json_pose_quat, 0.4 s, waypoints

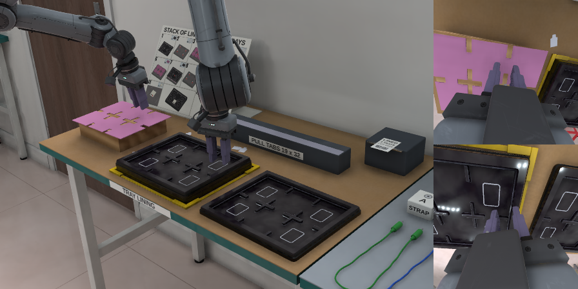R 199 -119 64, 2 1 -100, 28 -96 -1, 28. L 268 299 102, 21 0 -98, 0 -100 0, 24. Base. Camera -727 -1087 732, 62 66 -42, 70 -71 -7
{"right": {"position": [0.199, -0.119, 0.064], "rotation": [0.004, -0.990, -0.142, -0.010], "gripper": 0.028}, "left": {"position": [0.268, 0.299, 0.102], "rotation": [0.000, 0.994, -0.001, 0.105], "gripper": 0.024}, "base": [0.000, 0.000, 0.000]}

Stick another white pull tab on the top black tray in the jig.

{"right": {"position": [0.244, -0.089, 0.064], "rotation": [0.009, -0.935, -0.354, -0.023]}, "left": {"position": [0.268, 0.300, 0.102]}}
